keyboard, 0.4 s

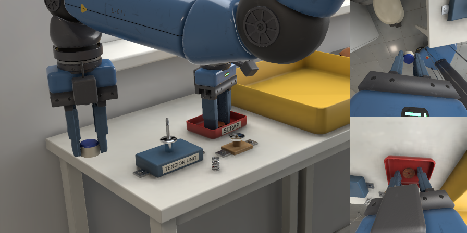R 66 455 1164, 0 100 0, 54 0 84, 45. L -148 342 808, 0 100 0, 97 0 26, 28. Base. Camera 472, -2 35 94, 100 5 0

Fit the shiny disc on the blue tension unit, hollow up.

R> d1 r31 s7 L> x28
